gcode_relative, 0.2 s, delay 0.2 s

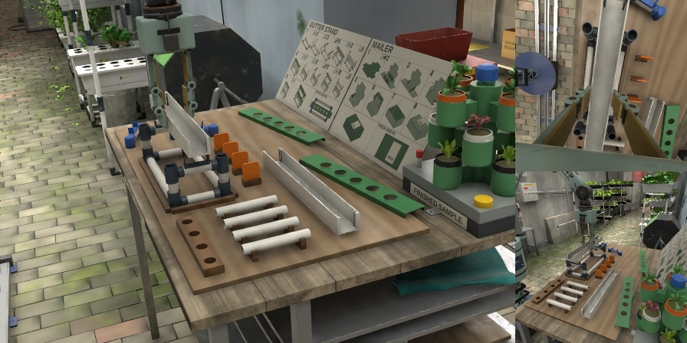R 753 125 183, 0 0 -100, 100 0 0, 49. Base. Camera 476 -1287 628, 29 87 -39, 93 -35 -7

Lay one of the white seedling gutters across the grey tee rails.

G91 G1 X0.0 Y0.1 Z-0.5 A0.0 B0.0 C0.0 S41.7
